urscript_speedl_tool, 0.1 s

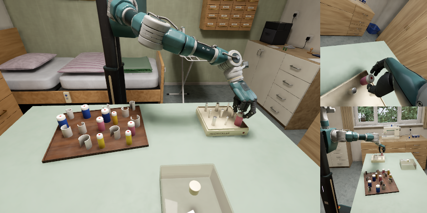R 356 384 569, 1 100 -1, 56 -1 -83, 31, tips 15 24 124, 23 70 126, 6 70 125, -10 40 62, -22 39 58. Base. Camera 487, 1 54 84, 100 -3 0

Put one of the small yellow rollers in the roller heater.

speedl(in_tool([-0.168, -0.069, -0.060, 0.00, 0.00, 0.00]), a=5)
rq_move(171)
set_thumb([0.000, 0.000, 0.000])
set_index([0.000, 0.000, 0.000])
set_middle([0.000, 0.000, 0.000])
set_ring([0.000, 0.000, 0.000])
set_little([-0.003, 0.001, 0.010])
set_base([0.000, 0.000, 0.00])
